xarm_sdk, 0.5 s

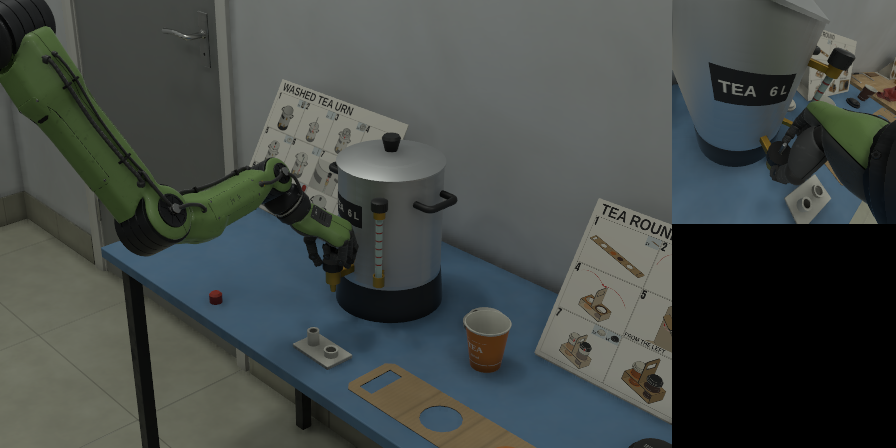R 485 -473 133, 25 7 -97, 29 -96 0, 25, tips 15 19 124, 15 73 125, 6 45 69, -10 42 62. Base. Camera -993 -1206 1026, 80 40 -44, 44 -90 -1
arm.set_servo_cartesian([484.6, -473.2, 133.0, -180.0, -14.9, 16.6])
arm.set_gripper_position(221)
arm.move_thumb(15.3, 18.8, 123.9)
arm.move_index(14.8, 72.5, 124.8)
arm.move_middle(6.4, 45.0, 69.3)
arm.move_ring(-9.9, 41.7, 61.6)
base.move(0.0, 0.0, 0.0)

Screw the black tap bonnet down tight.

arm.set_servo_cartesian([484.9, -472.8, 132.5, -180.0, -14.9, 16.6])
arm.set_gripper_position(89)
arm.move_thumb(-3.2, 30.8, 124.2)
arm.move_index(33.7, 61.8, 124.5)
arm.move_middle(6.4, 45.0, 68.5)
arm.move_ring(-9.9, 41.7, 61.2)
base.move(0.1, 0.0, 0.0)
